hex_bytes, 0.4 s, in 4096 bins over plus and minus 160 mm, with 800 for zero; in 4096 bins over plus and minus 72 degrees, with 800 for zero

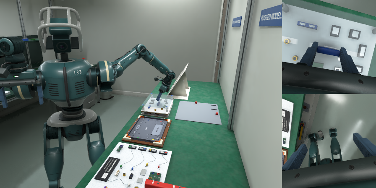R -441 271 696, 0 100 0, -95 0 -30, 110. L 138 523 1455, -40 91 11, 27 1 96, 51. Base. Camera 616, 0 32 95, 100 0 0

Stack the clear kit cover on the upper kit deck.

8008008008008008000007CF8008638008008009F5800800800
